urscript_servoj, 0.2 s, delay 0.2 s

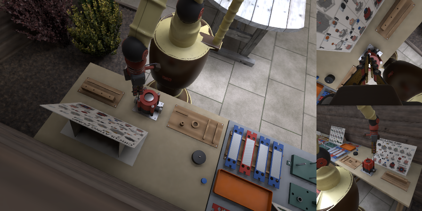R joints 9 -3 33 108 0 43 42, 468 -67 1028, -1 1 -100, -78 -63 0, 4. Torso joints 257. Base. Camera 827 124 1756, -41 -9 -91, -39 92 8
servoj([0.1573, -0.0552, 0.5702, 1.8908, 0.0072, 0.7427, 0.7292])
rq_move(248)
set_torso([0.257])
set_base([0.000, 0.000, 0.0000])

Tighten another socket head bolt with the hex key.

servoj([0.1390, -0.0530, 0.5697, 1.8877, -0.0100, 0.7442, -0.2127])
rq_move(255)
set_base([0.000, 0.000, 0.0003])
